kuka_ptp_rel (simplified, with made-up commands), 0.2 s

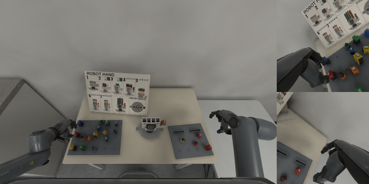R joints -24 13 16 122 28 -67 -13, 390 -420 173, -1 1 -100, 100 -1 -1, 46, tips 17 4 124, 27 89 125, 6 44 74, -13 40 66. L joints -22 75 -36 109 -11 -24 86, 375 386 96, 0 -1 -100, -100 -6 0, 33, tips 17 -22 124, 26 -71 124, 6 -71 125, -13 -40 66. Torso joints 853. Base. Head 0 53. Camera 124 1 800, 61 0 -79, 0 -100 0

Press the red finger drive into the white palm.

R: PTP_REL {A1 -0.05, A2 -0.02, A3 0.00, A4 0.06, A5 -0.01, A6 0.01, A7 0.00}
R: GRIP(46.3)
L: PTP_REL {A1 -0.10, A2 -0.35, A3 0.08, A4 -0.48, A5 -0.26, A6 0.34, A7 -0.04}
